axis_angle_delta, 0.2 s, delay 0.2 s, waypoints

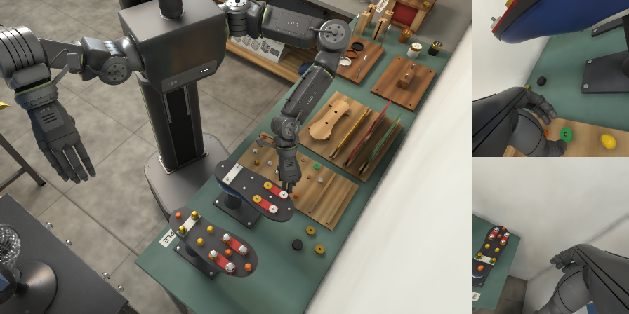R 433 -368 476, 0 0 -100, 100 0 0, 81, tips 13 -10 103, 18 89 104, 3 90 105, -11 90 102, -24 88 86. L 520 108 53, 0 1 -100, -94 34 1, 30, tips 13 -18 104, 20 -61 105, 5 -61 105, -8 -33 55, -18 -33 50. Base. Camera 891 -315 1015, -47 30 -83, 52 85 2

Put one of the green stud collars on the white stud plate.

right position: 0.0 0.0 0.0; rotation: -0.67 -0.74 0.08 0.1
left position: 0.0 0.0 -2.6; gripper: 3.0; thumb: 0.0 -0.1 0.0; index: 0.0 0.0 0.1; middle: 0.0 0.1 0.0; ring: 0.0 0.0 0.0; little: 0.1 0.0 -0.1
base: 0.0 0.0 0.0
